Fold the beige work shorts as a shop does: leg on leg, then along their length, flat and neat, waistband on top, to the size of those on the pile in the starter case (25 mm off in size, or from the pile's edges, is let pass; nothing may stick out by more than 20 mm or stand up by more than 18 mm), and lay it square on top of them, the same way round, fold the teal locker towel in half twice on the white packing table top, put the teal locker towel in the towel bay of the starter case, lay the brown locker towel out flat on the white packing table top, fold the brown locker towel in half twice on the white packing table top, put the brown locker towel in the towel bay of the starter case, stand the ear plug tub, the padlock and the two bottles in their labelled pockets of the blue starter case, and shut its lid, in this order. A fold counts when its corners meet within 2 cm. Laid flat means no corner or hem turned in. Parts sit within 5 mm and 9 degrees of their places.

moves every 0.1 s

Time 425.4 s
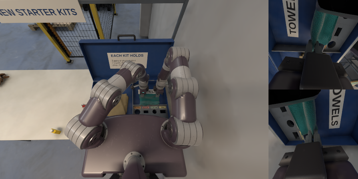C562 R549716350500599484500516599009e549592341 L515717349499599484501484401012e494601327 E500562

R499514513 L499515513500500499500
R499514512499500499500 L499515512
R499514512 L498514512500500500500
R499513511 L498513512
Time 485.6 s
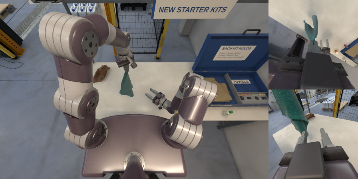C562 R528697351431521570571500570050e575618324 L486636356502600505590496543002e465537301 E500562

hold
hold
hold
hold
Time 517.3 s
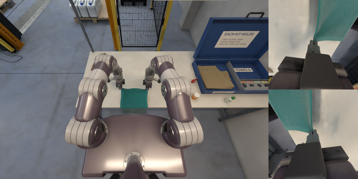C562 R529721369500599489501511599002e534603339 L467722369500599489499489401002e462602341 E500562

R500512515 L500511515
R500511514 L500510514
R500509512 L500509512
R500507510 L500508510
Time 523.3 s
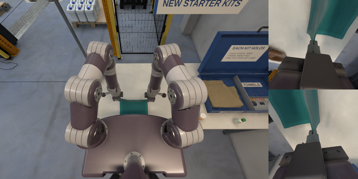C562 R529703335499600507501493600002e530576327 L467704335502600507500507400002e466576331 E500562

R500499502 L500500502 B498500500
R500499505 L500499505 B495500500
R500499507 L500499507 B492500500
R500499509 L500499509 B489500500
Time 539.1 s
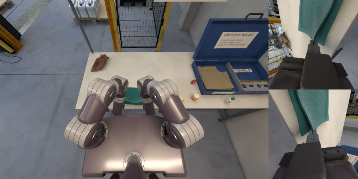C562 R528728341500568573500427568002e515626323 L467728342500568573500573432002e478625323 E500562

R500508495501500500500 L500509495501500500500
R500508496501500500500 L501508496
R500507496 L501507496
R500506496 L500506497
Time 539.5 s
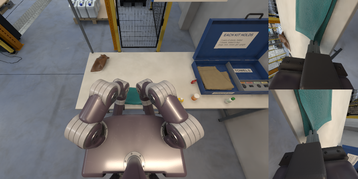C562 R528731339500567574500426567002e514630321 L467732340500567574500574433002e479629322 E500562

R500505497 L500505497
R500504497 L500504497
R500502498
hold
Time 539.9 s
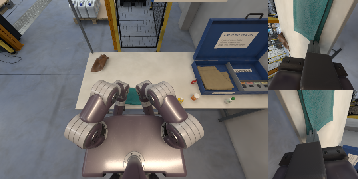C562 R528733338500567574500426567002e514632320 L467734339500567574500574433002e479632321 E500562

hold
R500499499500500500510 L500499499501500500510
R500498499500500500512 L500498499501500500511
R500497499 L500497499
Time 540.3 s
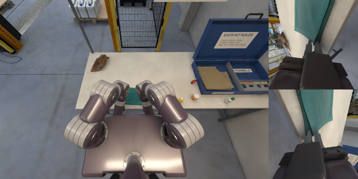C562 R528733339500567574500426567014e514632321 L467733340500567575500575433013e479631321 E500562

R501498499 L500499499
R501498499 L500498499
R500498497 L500498497500500500503
R500498494 L500498494
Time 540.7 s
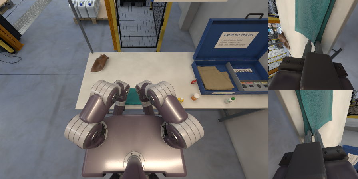C562 R528732338500567574500426567014e514631320 L467733339500567575500575433016e480631320 E500562

R500498493 L500498492
R500498495
Le496496494
Le493493490
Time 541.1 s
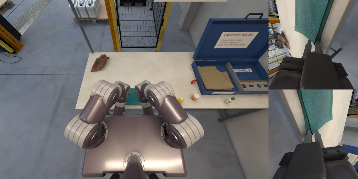C562 R528732336500567574500426567014e512631319 L467732338500567575500575433016e480631319 E500562

R500499499501500500504 L500499499
R500498495 L500497495
R500496491500500500506 L500495491499500500508
R500492491497500500500 L501492490497500500500
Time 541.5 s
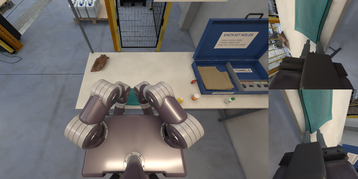C562 R529731334501568574500426568024e511631318 L466731335500568573500573432024e481630317 E500562

R500488492494500500508 L501488492495500500508
R500500499500500500500 L500500499500500500500
hold
hold
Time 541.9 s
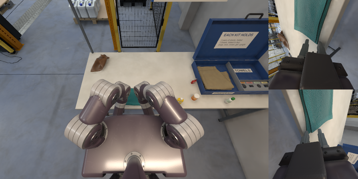C562 R529731334501568574501426568032e511631318 L466731335500568573500573432032e481629317 E500562

R500499499
hold
R500499499500500500503 L500498500500500500504
R500497500497500500500 L500496501497500500500
R500494501495500500505 L500494501495500500506
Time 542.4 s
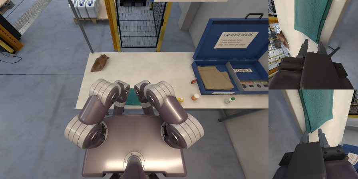C562 R529730334501570572501428570040e512630319 L466730335500570571500571430041e480628318 E500562

R500492502493500500500 L500493502493500500500
R500491502491500500506 L500491502492500500506
R500490503490499500500 L500490502490500500500
R500490503489499500506 L500489503489500500505
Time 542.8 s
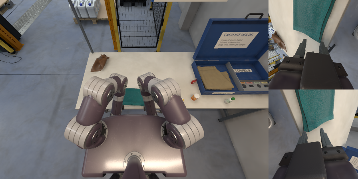C562 R529726335500579561500439579052e516620325 L466726336500579561500561421052e477618323 E500562

R500489502488500500500 L499488503489500500500
R500488503488500500506 L499488503488500500507
R500488503488500500500 L500489503487500500500
R500489503487500500506 L500489503487500500505
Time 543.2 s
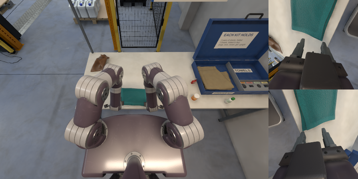C562 R529721337500589546500454589064e521606330 L466722338500589546500546411064e473605328 E500562

R500490502487500500500 L500490503487500500500
R500491502488500500504 L500491503488500500504
R500492502488500500500 L500492502489500500500
R500493501488500500503 L500493501489500500504
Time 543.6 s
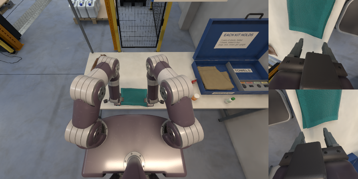C562 R529718338500596529500471596071e525595332 L466718339500596529500529404072e469595330 E500562

R500495500490500500500 L500494502489500500500
R500495501491500500500 L500496501490500500500
R500496500492501500500 L500497501492500499500
R500497500494501500500 L500497501494500500500
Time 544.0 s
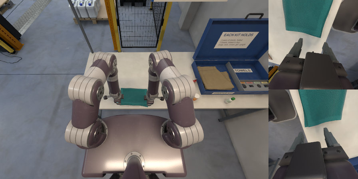C562 R529716338500599516500484599071e528590333 L466717340500599516500516401072e467590331 E500562

R500499500496500500500 L499498500497500500500
R500499499499500500503 L500499499499500500503
R500499499500500500500
hold
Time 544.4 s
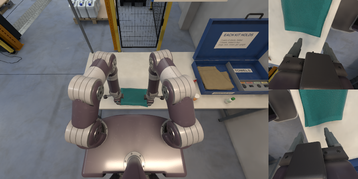C562 R529716338500599514500486599074e528590334 L466717340500599514500514401075e466590332 E500562

hold
hold
R498506496498500500500
R496513493495500500500
R495518492494500500500
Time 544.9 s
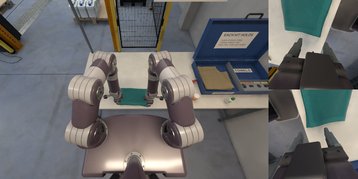C562 R528719337500599510500490599074e527592334 L466717340500599514500514401075e466590332 E500562

R494521491493500500500
R494523491494500500500
R496522491495500500500
R497519491
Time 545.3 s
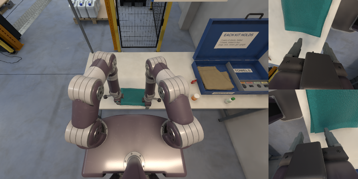C562 R526729334500600500500500600074e525602335 L466717340500599514500514401075e467590332 E500562

R497515493
R498508496
hold
hold
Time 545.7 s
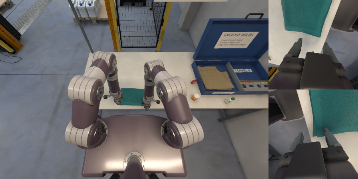C562 R525734332500600500500500600074e524607335 L466717340500599514500514401075e467590332 E500562

R501501498
R501503497
R500502496
R500501496
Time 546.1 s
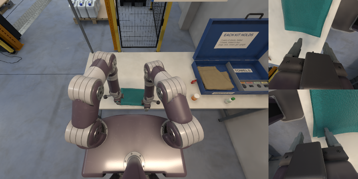C562 R525735331500600500500500600075e524608335 L466717340500599514500514401075e467590332 E500562

R500500496
R500500495
R500501495
R500501496
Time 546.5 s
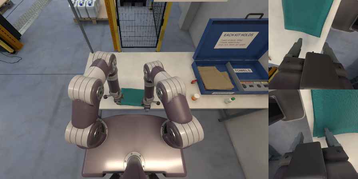C562 R525735330500600501500499600075e523608335 L466717340500599514500514401075e467590332 E500562

R500501496
R501501495
R501501495
R500501495
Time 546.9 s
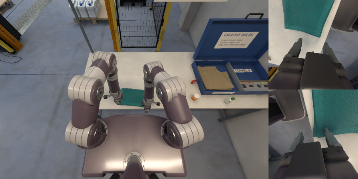C562 R525735329500600501500499600075e523608334 L466717340500599514500514401075e467590332 E500562

hold
hold
hold
L504506497498500500500
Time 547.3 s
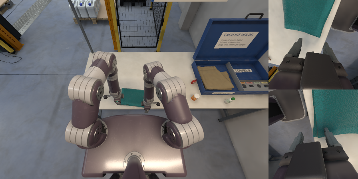C562 R525735328500600501500499600075e523608334 L466717340500599513500513401075e467590332 E500562

L508513493495500500500
L509519491493500500500
L510523491492500500500
L510525491494500500500
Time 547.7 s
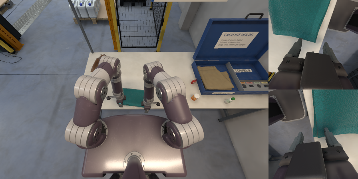C562 R525735328500600501500499600075e523608334 L470727336499600503500503400075e470597333 E500562

L508524492496500499500
L504521494
L502518497
L501510499
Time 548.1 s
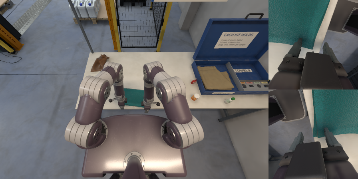C562 R525735328500600501500499600075e523608334 L472736334500600500500500400075e472607333 E500562

hold
hold
hold
R501501497 L500500497
R501501495 L500500494
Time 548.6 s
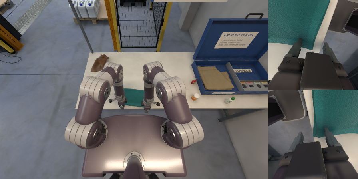C562 R525735328500600501500499600075e523608334 L472736334500600501500501400075e472608333 E500562

R500500494 L500500491
R500500493 L500500490
R501501492 L500500489
R501501492 L499500487
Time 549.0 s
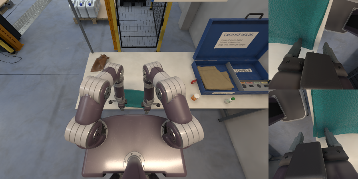C562 R525735326500600501500499600075e522609334 L472736331500600501500501400075e473608332 E500562

R500500492 L499500487
R500500492 L500500487
R500500492 L500500487
R500500492 L500500487
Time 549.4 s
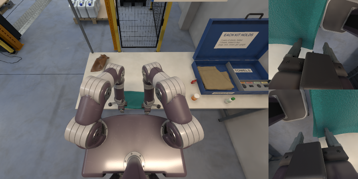C562 R525735323500600501500499600075e521609333 L472735326500600501500501400075e474608331 E500562

R500500493 L500500488
R500500493 L500500489
R500501494 L499501490
R500501495 L499501492
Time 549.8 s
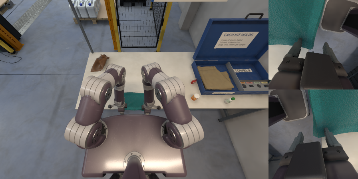C562 R525735321500600501500499600075e520609333 L472736322500600501500501400075e475609330 E500562

R500500497 L500500494
hold
hold
hold
L499500497
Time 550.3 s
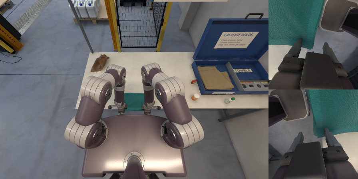C562 R525735320500600501500499600075e520609332 L472736321500600501500501400075e476609330 E500562

R500500498 L499500496
R500500497 L500500495
L500501494
R500501498 L499501495
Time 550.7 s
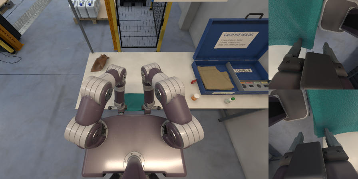C562 R525735320500600501500499600075e520609332 L472736320500600501500501400075e476609330 E500562

R500500498 L499499496
R500495498 L499495496
R500491499 L499491497
R501487499 L500488498
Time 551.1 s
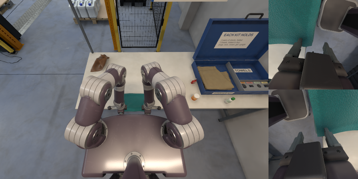C562 R525732319500600500500500600074e520607332 L472733319500600501500501400075e476607329 E500562

R501485499 L500485498
R501485498 L499484497
R500485498 L498485497
R500486497 L498486498
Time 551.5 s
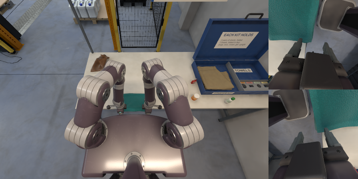C562 R525726319500600500500500600074e520601332 L472726318500600500500500400075e476601329 E500562

R501488497 L499488498
R501493498 L499493498
hold
hold
hold
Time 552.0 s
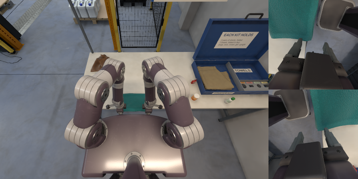C562 R525723318500600500500500600074e520598332 L471724318500600500500500400075e475598329 E500562

hold
B499500500
B492500500
R500499499 B480500501
B466500501
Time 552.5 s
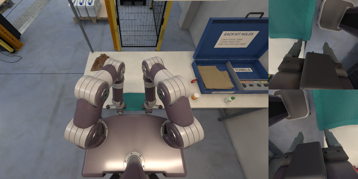C562 R525724317500600500500500600074e520598329 L471724316500600500500500400075e475598326 E500562

B454500501
B446500501
B441500501
B441500502
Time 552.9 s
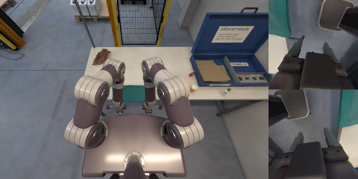C562 R525723318500600500500500600074e520598332 L471724318500600500500500400075e476598329 E500562

B445500502
B453501501
B463501501
B476500500
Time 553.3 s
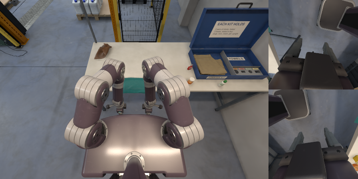C561 R525723319500600501500499600074e521598334 L471724319500600501500501400075e475598331 E500562

B490500500
hold
hold
hold
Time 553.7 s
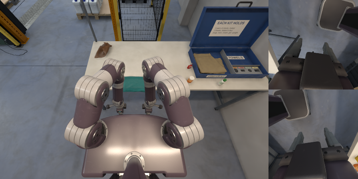C562 R525724318500600500500500600074e520598331 L471724318500600500500500400075e475598328 E500562

hold
hold
hold
hold
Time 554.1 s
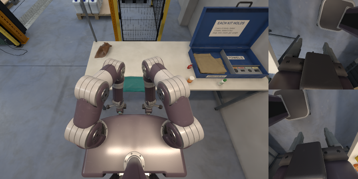C562 R525723319500600500500500600074e520598332 L471724318500600500500500400075e475598329 E500562

hold
R500502500 L500502500
R500507499e500508500 L500508499e500508500
R500515498e500516500 L500515498e500516500
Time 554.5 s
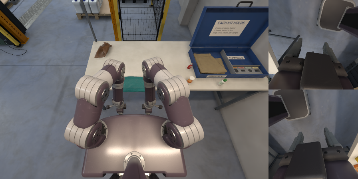C562 R525724318500600500500500600074e520599332 L471725318500600500500500400075e475599329 E500562

R500522498e500523500 L500522498e500523501
R500523499e500524500 L500523499e500524501
R500522500e500523500 L500522500e500523500
R500521500e500522500 L500521500e500522500
